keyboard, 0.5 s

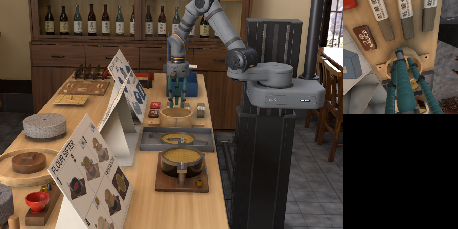R 38 689 2158, 0 100 0, 88 0 48, 42. Base. Camera 772, 1 32 95, 100 -2 0

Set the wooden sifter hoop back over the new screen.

> a1 f18
